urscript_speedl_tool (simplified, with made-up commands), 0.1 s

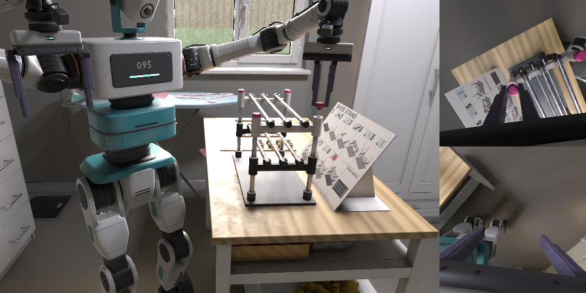R -371 188 719, 0 100 0, -77 0 -64, 128. L 299 212 912, -1 100 -4, -97 0 25, 25. Base. Camera 553, 1 36 93, 100 -2 0

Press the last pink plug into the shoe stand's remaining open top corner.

right: speedl(in_tool([0.000, 0.000, 0.000, 0.00, 0.00, 0.00]), a=5)
right: rq_move(0)
left: speedl(in_tool([-0.014, 0.000, 0.087, 0.00, 0.04, 0.00]), a=5)
left: rq_move(255)
set_base([0.000, 0.000, 0.00])
